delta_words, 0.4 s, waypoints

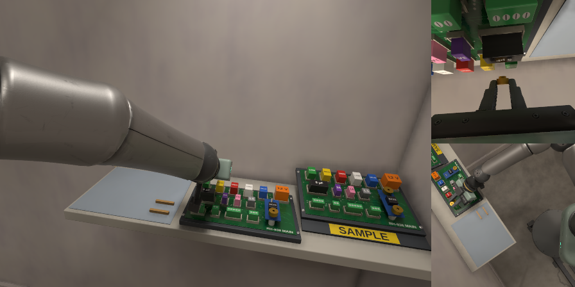R 10 324 608, 15 53 84, -98 0 17, 20. Base. Camera 401, 2 37 93, 100 -6 0

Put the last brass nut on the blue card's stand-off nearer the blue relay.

R right 95 down 1 near 50 tipaway 0 close 20
